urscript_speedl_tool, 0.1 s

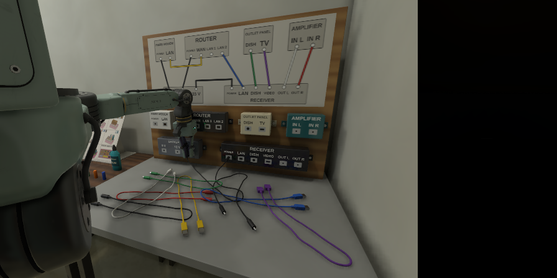R -94 267 794, 6 98 16, 94 0 -35, 11. Base. Camera 1130, 0 25 97, 100 2 0

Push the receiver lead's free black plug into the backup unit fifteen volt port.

speedl(in_tool([0.000, 0.000, 0.000, 0.00, 0.00, 0.00]), a=5)
rq_move(252)
set_base([0.000, 0.000, 0.00])
